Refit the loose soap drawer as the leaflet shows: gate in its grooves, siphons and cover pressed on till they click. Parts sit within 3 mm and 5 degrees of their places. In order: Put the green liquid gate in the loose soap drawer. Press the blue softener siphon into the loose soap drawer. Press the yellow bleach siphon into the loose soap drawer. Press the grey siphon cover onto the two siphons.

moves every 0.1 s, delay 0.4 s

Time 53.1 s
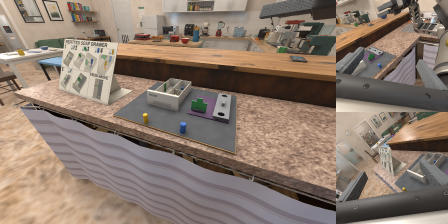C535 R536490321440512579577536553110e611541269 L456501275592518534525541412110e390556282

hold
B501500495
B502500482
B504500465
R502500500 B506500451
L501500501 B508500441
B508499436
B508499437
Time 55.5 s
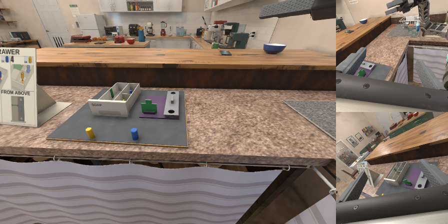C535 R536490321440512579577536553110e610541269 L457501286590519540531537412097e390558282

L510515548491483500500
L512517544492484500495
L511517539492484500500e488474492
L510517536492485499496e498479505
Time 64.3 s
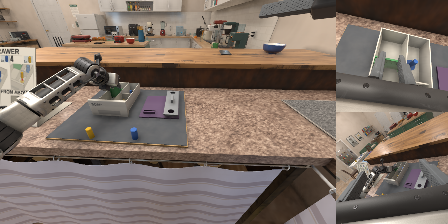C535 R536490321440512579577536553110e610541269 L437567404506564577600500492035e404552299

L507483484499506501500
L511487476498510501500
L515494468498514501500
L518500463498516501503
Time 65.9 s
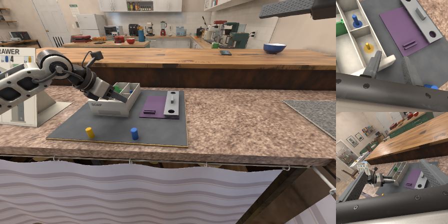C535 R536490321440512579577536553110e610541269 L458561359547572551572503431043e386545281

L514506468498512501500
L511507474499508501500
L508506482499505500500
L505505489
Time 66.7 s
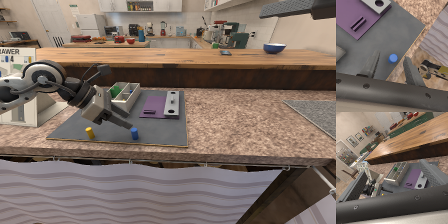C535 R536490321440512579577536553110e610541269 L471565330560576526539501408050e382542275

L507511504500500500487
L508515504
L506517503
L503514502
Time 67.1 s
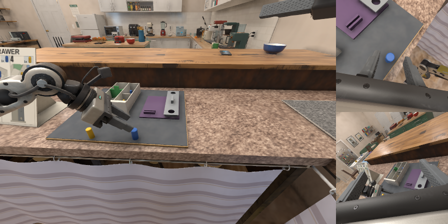C535 R536490321440512579577536553110e610541269 L472566329560576525538500408050e382542274

L501510500
L500505500
hold
L500500500
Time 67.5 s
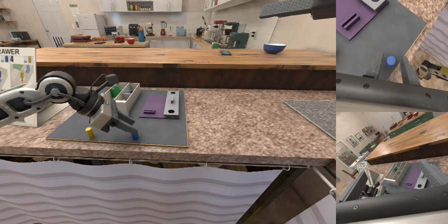C535 R536490321440512579577536553110e610541269 L474572330560576525538500408037e383545276

L500500500500500500463
hold
hold
hold
hold
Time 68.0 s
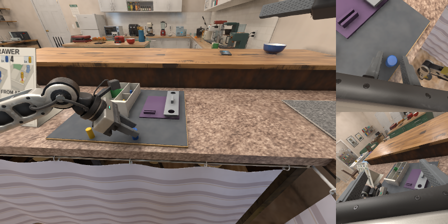C535 R536490321440512579577536553110e610541269 L475574331560576525538500408037e383546276

L500496500
L500491500
L500484500
L500478500
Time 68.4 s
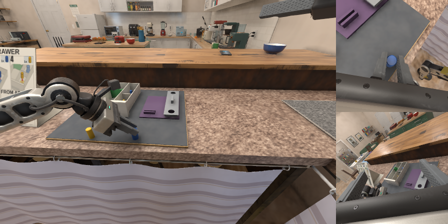C535 R536490321440512579577536553110e610541269 L475574331560576525538500408021e383546276

L500479500
L500484500
L500491500
hold
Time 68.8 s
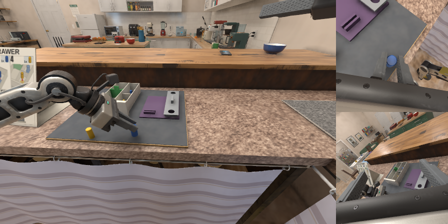C535 R536490321440512579577536553110e610541269 L475569331560576525538500408021e384545277

hold
hold
L499496507500497500500
L496492516500493500500
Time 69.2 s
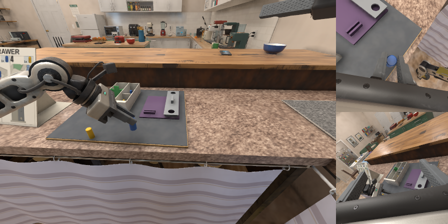C535 R536490321440512579577536553110e610541269 L475563331560576525538500408021e385545279

L493489526500489500500
L491487535500486500500
L490489541500483500500
L489493543500482500500
L488497543501481500500e512499515
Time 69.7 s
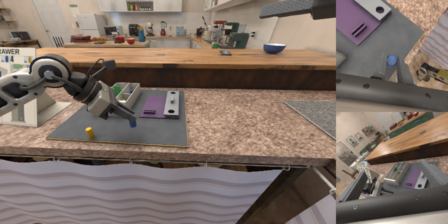C535 R536490321440512579577536553110e610541269 L474561334559576528543500410021e385545280

L488499542501481500500
L488500541501481500500
L488500541500482500500
L488500542500482500500
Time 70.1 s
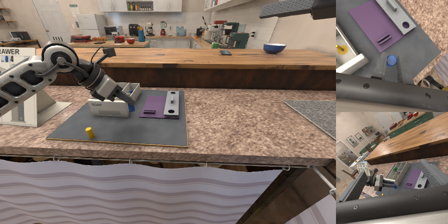C535 R536490321440512579577536553110e610541269 L469557351551576541563499423021e391546288

L488500541501481501500
L488501541501481501500
L487500541501481500500
L487500540501482500500
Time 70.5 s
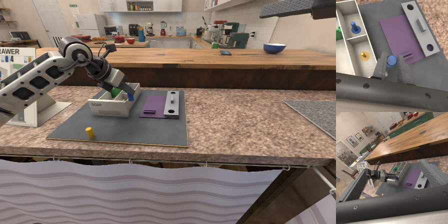C535 R536490321440512579577536553110e610541269 L464557370537576554583499444021e397546295

L488501539501483500500
L490503535501486500500
L491505530501490501500
L494505521500495501500
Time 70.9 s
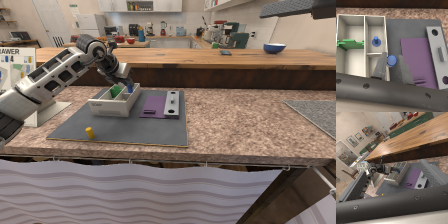C535 R536490321440512579577536553110e610541269 L459557388520576562595500469021e407545303

L497504513
L498503506
L499501501501500500500
hold
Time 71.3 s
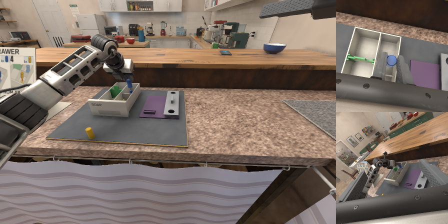C535 R536490321440512579577536553110e610541269 L454558403507576565599500490021e417543309

hold
L501503500
L501506500
L500509500
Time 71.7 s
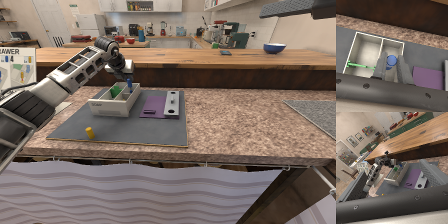C535 R536490321440512579577536553110e610541269 L453559407505575565600500491021e420542310

L500511500499500499500
L500513500
L500513500500501500500
L500513500
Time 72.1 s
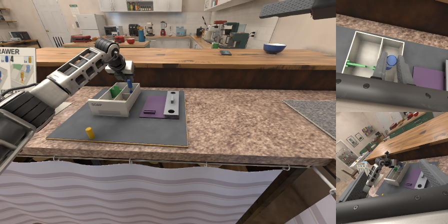C535 R536490321440512579577536553110e610541269 L453560407506575565600500491021e419543310

L500514500
L500514501
L500513501
L500512501
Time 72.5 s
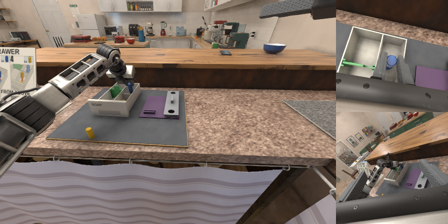C535 R536490321440512579577536553110e610541269 L453565407506576565600500491021e419545309

L501510502
L500511503
L500514503
L500516504
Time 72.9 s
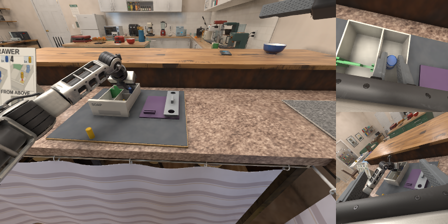C535 R536490321440512579577536553110e610541269 L453572407506576565600500491021e419548309

L500517504
hold
hold
L500513503
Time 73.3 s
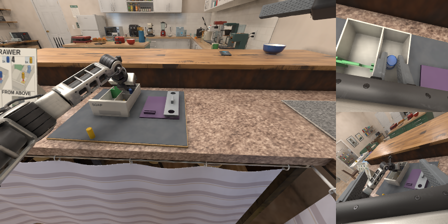C535 R536490321440512579577536553110e610542270 L453572408507575566600500490021e418549309

L500510503
L500505502
L500500500
L501497500
L500494499
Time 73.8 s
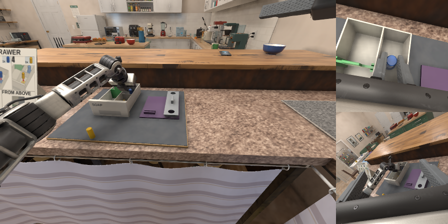C535 R536490321440512579577536553110e610542270 L453573408507575566600499491021e418549309

hold
L500496500
hold
hold
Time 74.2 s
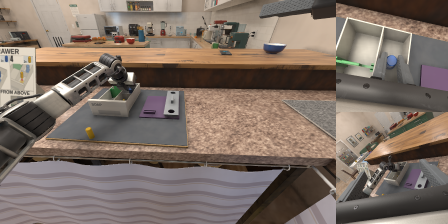C535 R536490321440512579577536553110e610541269 L453572407506576565600500491021e418548308

L500501500
L500503500
L500505500
L500504500500500500510
L500502500500500500504
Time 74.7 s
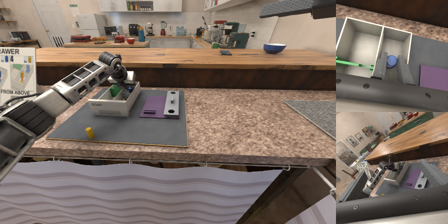C535 R536490321440512579577536553110e610541269 L453571407506576565600500491021e418548309

L500500500
L500497500
L500492499
L500486497
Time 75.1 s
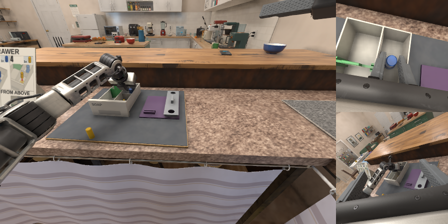C535 R536490321440512579577536553110e610541269 L453572407506576565600500490031e419548309

L498481494
L496480485500502500500
L495482476500505499503
L491488465500508500500
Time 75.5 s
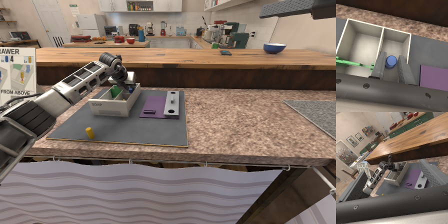C535 R536490321440512579577536553110e610541269 L453571407506576565600500490025e419548309

L489494457500510500500
L488498453499510500500
L488500452499511500506
L488501451500512500500
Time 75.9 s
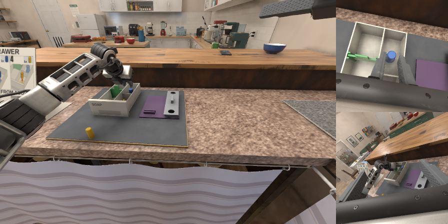C535 R536490321440512579577536553110e610541269 L452563400509576565599500487028e413546306

L488501451499511500504
L488501451499511500500
L488501451499512499504
L488501451499512499500
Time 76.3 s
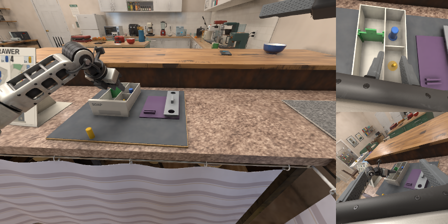C535 R536490321440512579577536553110e610541269 L447561380518575563596500472034e395546293

L488501451500511500503
L488502453500511500500
L489504456499510500500
L490507464499507499500e499475457
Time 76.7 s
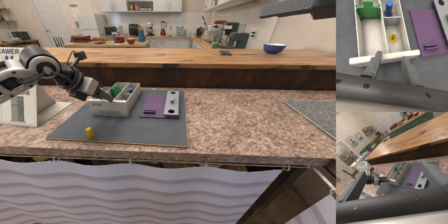C535 R536490321440512579577536553110e610541269 L441561359529575559590500456042e381540273

L492509473500504499500
L495509482
L498508490499501500500
L499504496
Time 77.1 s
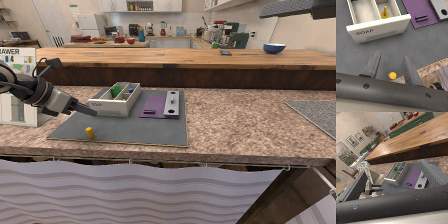C535 R536490321440512579577536553110e610541269 L436562338537576554582501442045e375523249

hold
hold
hold
L502506504500500500494
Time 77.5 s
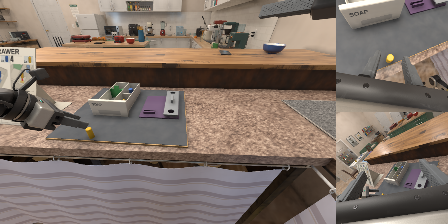C535 R536490321440512579577536553110e610541269 L434566329540575552579500439045e376518239

L505511507500500500488
L506515507
L505517505501500500500
L502515503
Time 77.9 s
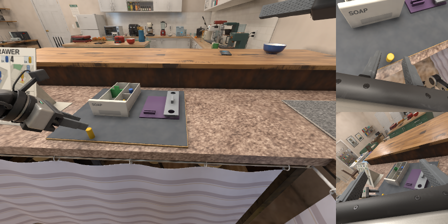C535 R536490321440512579577536553110e610541269 L434566329540576552579500439045e376518238

L501510501
L500505500
hold
hold
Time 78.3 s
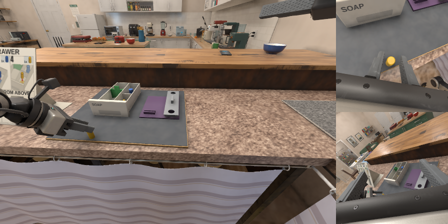C535 R536490321440512579577536553110e610541269 L436573332540575552579500439033e375519243

L500500500500500500467
hold
hold
hold
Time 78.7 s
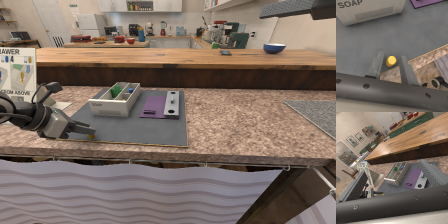C535 R536490321440512579577536553110e610541269 L436575332540575552579500439033e375520244

L500499500
L500496500
L500491500
L500483500
L500478500
L500479500
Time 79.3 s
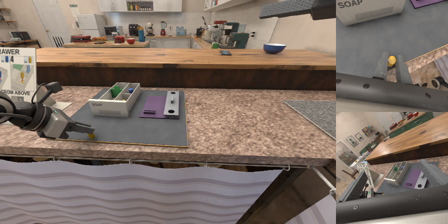C535 R536490321440512579577536553110e610541269 L436575332540575552579500439017e375520244

L500484500
L500491500
hold
hold
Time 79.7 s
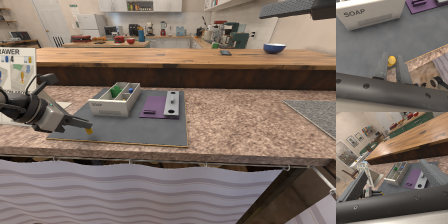C535 R536490321440512579577536553110e610541269 L436568332540575552579500439017e375519243

hold
L502495507500498500500
L504489514500495500500
L507484524500492500500
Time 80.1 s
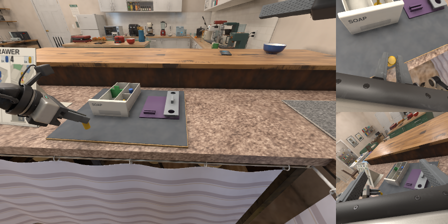C535 R536490321440512579577536553110e610541269 L436563332540575552579500439017e375519242

L510480534500489500500
L512483542500486500500
L513489546500483500500e521545567
L514494549501482500500
